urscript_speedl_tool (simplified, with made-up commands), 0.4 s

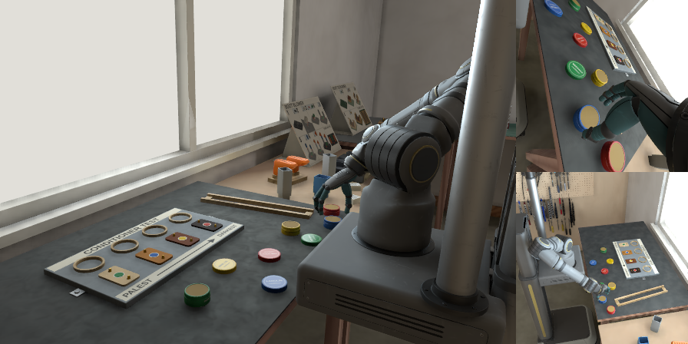R 211 405 1037, 0 100 0, -99 0 -11, 58, tips 12 4 105, 18 74 106, 3 75 105. Base. Camera 453, 1 28 96, 100 -2 0

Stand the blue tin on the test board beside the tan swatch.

speedl(in_tool([-0.001, 0.000, 0.039, 0.00, 0.00, 0.00]), a=5)
rq_move(70)
set_thumb([0.000, 0.000, 0.000])
set_index([0.000, 0.000, 0.000])
set_middle([0.000, 0.000, 0.000])
set_base([0.000, 0.000, 0.000])
